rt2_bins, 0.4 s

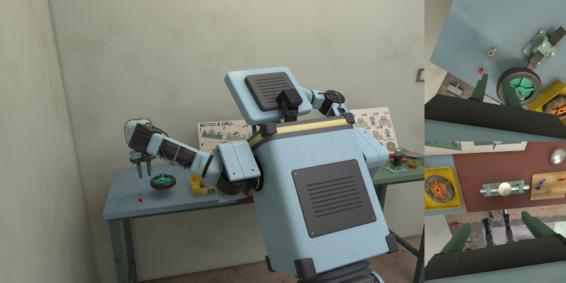R 427 -63 249, 0 0 -100, 0 -100 0, 110. L 563 500 114, 1 0 -100, 27 -96 1, 33. Base. Camera -796 604 669, 91 -30 -29, -32 -95 -4

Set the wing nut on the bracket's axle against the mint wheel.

0 128 128 128 128 128 128 0 149 149 106 128 128 88 179 128 128 128
